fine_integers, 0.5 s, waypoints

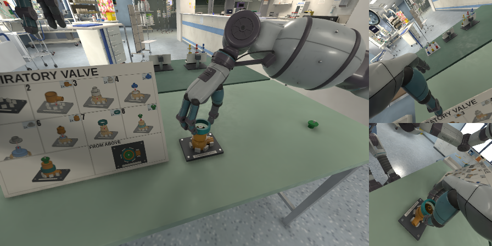R 586 -165 106, 0 0 -100, -27 96 0, 50, tips 21 22 153, 34 92 154, 10 93 154. L 769 190 356, 0 1 -100, -100 0 0, 119, tips 21 14 152, 30 -130 154, 6 -130 154. Base. Camera 264 -23 380, 76 -21 -62, -27 -96 0
58638,-16495,10647,4285,-31116,53,5046,2107,2181,15326,3398,9243,15447,960,9290,15431,76900,19030,35557,-22161,22159,66,11900,2137,1350,15194,2993,-12959,15360,580,-13009,15448,0,0,0

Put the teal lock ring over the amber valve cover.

58565,-16331,9632,4179,-31099,3,3651,2272,4033,15024,3281,8320,15281,942,8366,15213,76931,19001,35508,-22219,22209,-1,11900,2137,1350,15194,2993,-12959,15360,580,-13009,15448,-2,-8,1
